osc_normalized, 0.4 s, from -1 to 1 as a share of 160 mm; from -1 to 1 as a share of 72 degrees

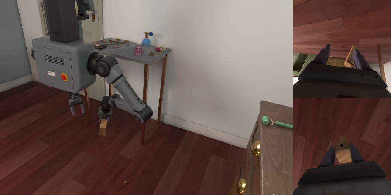R 219 -86 343, 22 27 -94, 48 -87 -14, 47. L 238 182 313, -34 -53 -78, 88 -48 -6, 72. Base. Camera -881 -873 1245, 82 34 -46, 41 -91 6

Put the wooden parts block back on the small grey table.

[0.150, 0.149, 0.062, -0.032, -0.051, 0.225, 0.21, 0.129, -0.466, -0.088, -0.132, 0.055, -0.008, -0.54, 0.000, 0.000, 0.000]
